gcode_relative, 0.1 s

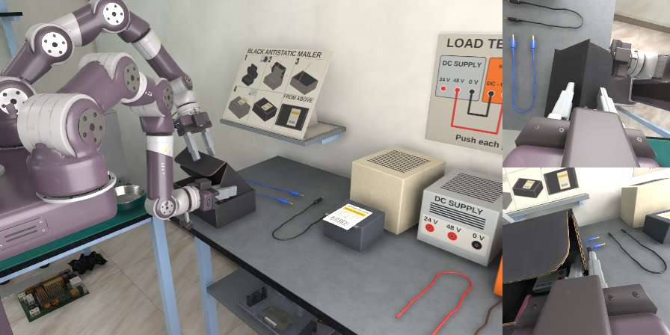R 503 -57 101, 99 -5 -14, -5 -100 -2, 13. L 492 45 191, -5 -49 -87, -100 3 4, 45. Base. Camera -114 -851 579, 61 69 -38, 74 -68 -5

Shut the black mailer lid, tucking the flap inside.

T1 G91 G1 X-0.2 Y-0.2 Z0.3 A0.0 B0.0 C0.0 S0.0
T2 G91 G1 X0.0 Y0.0 Z0.0 A-0.1 B0.2 C0.0 S48.3
